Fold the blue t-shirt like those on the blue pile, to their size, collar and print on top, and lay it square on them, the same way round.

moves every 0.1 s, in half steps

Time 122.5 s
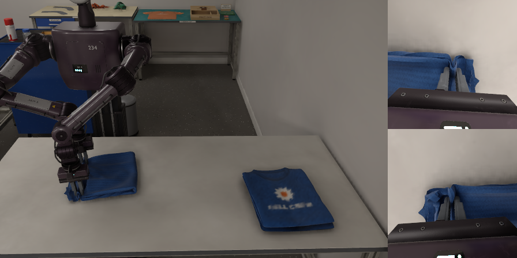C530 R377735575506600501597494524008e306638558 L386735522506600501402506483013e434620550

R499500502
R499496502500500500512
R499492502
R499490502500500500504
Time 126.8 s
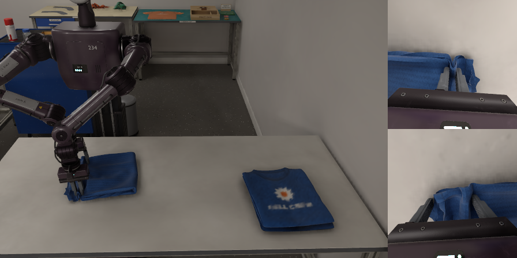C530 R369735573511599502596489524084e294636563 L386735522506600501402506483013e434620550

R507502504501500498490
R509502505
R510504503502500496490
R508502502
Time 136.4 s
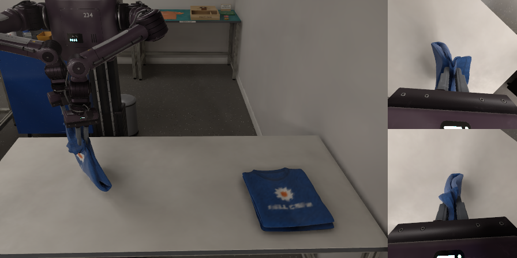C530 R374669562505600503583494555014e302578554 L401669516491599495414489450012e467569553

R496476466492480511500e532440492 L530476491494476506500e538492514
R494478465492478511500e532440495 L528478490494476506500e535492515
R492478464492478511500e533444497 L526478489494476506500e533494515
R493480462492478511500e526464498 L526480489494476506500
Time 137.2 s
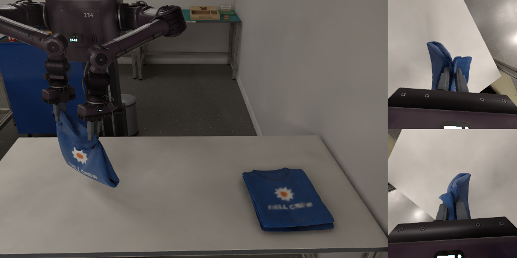C530 R372661544490599489561515578014e312561553 L413661510485597482438476425012e482567561

R497486455489480508500 L520484484493478505500
R498488453489480508500 L518486483493480505500
R499488452490482506500 L518488484494480503500
R499488452490482506500 L518490484494480503500
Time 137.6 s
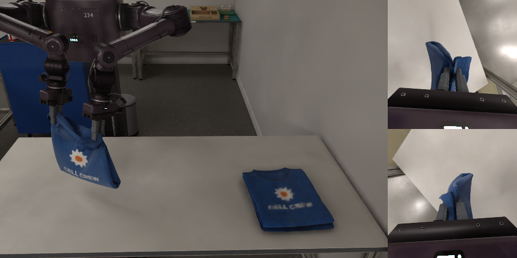C530 R372658533487597480548524584014e315559553 L418658505485596475451470418012e486568563

R498490453488482505500 L516490484492482502500
R499490456489484503500e506490501 L514490483492482502500
R500490457489484503500e506490501 L513490484494482503500
R500492457489484503500e506492501 L512492486494484503500
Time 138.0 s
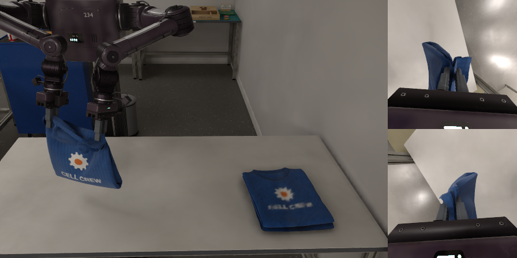C530 R372656522487595471536532588013e316556553 L421656501486594468464465414012e488568565

R501494460492486502500 L512492486495486502500
R502492462492488502500 L509492487495486502500
R500494466492488502500 L508494486495486502500
R500494470492488502500 L506496489495488502500
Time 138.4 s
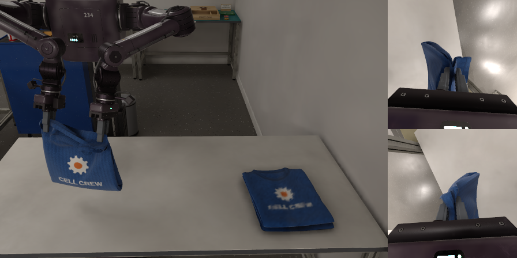C530 R372655513488593464527538589013e317556553 L424655497488592463473461412012e489569565

R498494474493490501500 L505494491495490502500
R499496477495492502500 L504494493496490500500
R501498482496492500500 L503496495496492500500
R500498491 L501498498
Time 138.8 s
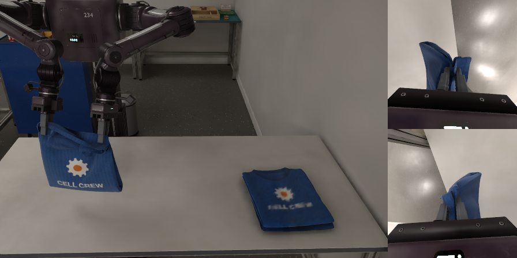C530 R373655507490591460520541589013e317556553 L425655495491591459480458412012e489569565

hold
hold
hold
hold
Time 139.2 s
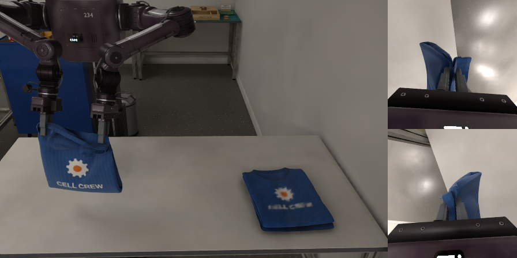C530 R373655506491591459520542589013e317556553 L425655495491591459480458412012e489569565

hold
R495498504 L496496503
hold
hold
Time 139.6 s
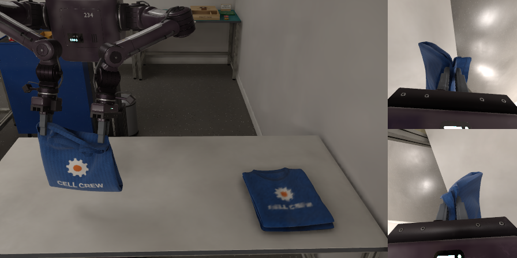C530 R372655507491591459520542589013e316556553 L425655495491591459480458412012e489569565

hold
hold
R498498504
hold
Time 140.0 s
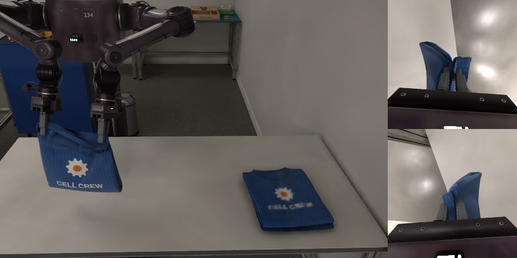C530 R372655507491591459520542589013e316556553 L425655495491591459480458412012e489569565

B500501500
B500504501
L498498504 B501510504
L501498503 B502516506
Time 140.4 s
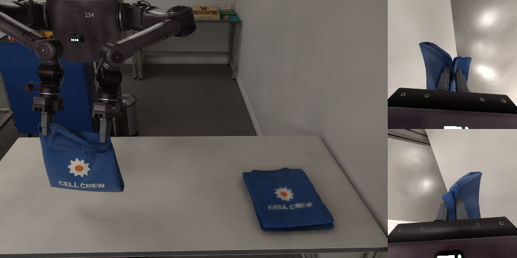C530 R375655506492591459520542589013e319556553 L428654495491591458480458412012e492569566

B502522508
B503528510
B503533512
R503498504499500502500 B503538513
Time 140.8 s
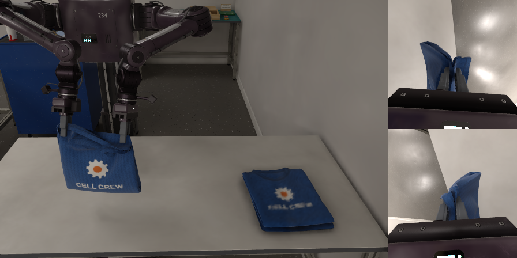C530 R393655505493591459517542589013e334556549 L446655495492591458483458411012e506569568

B504542515
B504546517
B504550518
B504553519
